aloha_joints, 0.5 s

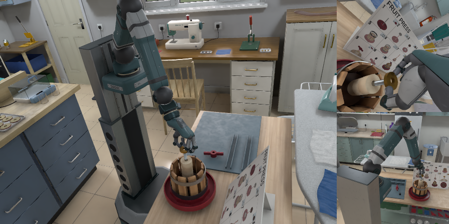R joints 25 40 116 -15 -23, 552 -233 1029, -3 -24 -97, 99 -13 0, 19, tips 17 23 106, 17 70 108, 6 44 64. Torso joints 821. Base. Camera 1039 -834 1699, -57 63 -53, 79 59 -14
[0.443, 0.692, 2.029, -0.267, -0.397, 0.20, 0.017, 0.023, 0.106, 0.017, 0.070, 0.108, 0.006, 0.044, 0.064, 0.821, 0.000, 0.000, 0.000]

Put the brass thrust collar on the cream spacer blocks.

[0.443, 0.806, 2.003, -0.369, -0.400, 0.04, 0.016, 0.025, 0.105, 0.018, 0.065, 0.107, 0.006, 0.045, 0.064, 0.821, 0.000, 0.000, 0.000]
